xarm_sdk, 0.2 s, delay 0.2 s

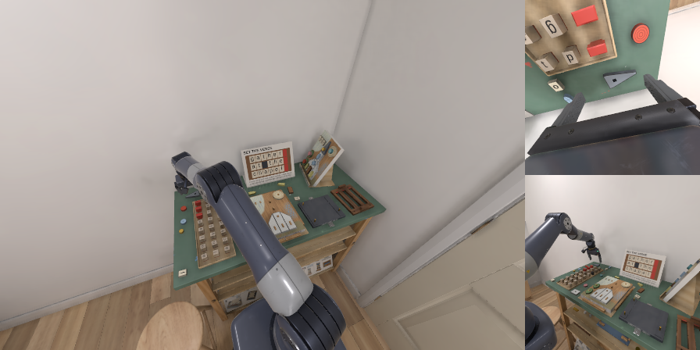R 729 232 67, 29 3 -96, -4 100 2, 110. Base. Camera 21 125 702, 71 -27 -65, -35 -94 0
arm.set_servo_cartesian([728.6, 231.9, 67.3, 179.1, 17.1, -177.8])
arm.set_gripper_position(850)
base.move(0.0, 0.0, 0.0)

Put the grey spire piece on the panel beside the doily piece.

arm.set_servo_cartesian([747.7, 252.8, 36.7, 180.0, 18.3, -173.2])
base.move(0.2, -0.2, 0.0)
